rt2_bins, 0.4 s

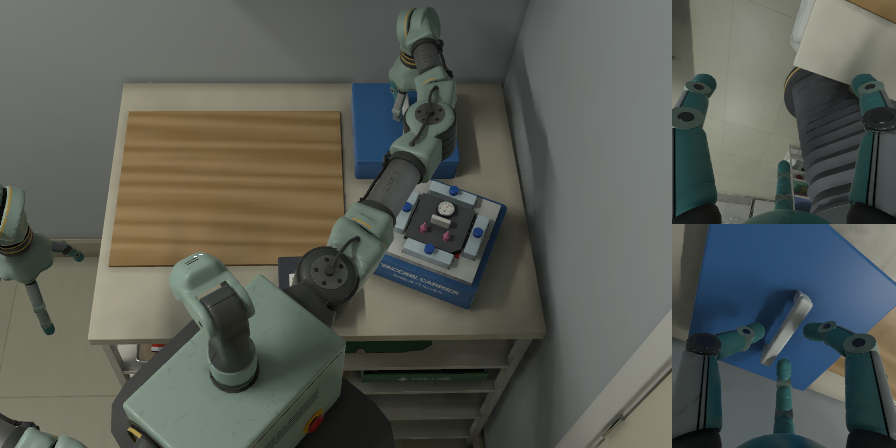R 288 -792 949, 0 0 -100, 74 67 0, 48, tips 0 -32 146, 27 16 146, -28 16 147. L 449 56 1085, 0 0 -100, 0 -100 0, 142, tips 0 82 147, 71 -41 147, -71 -41 147. Base. Camera -339 267 2362, 32 -43 -84, -76 -65 4

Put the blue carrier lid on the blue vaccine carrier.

0 128 128 118 128 128 128 169 128 128 128 128 128 128 128 128 128 128 128 128 128 128 128 0 128 128 128 128 128 128 128 128 128 128 128 128
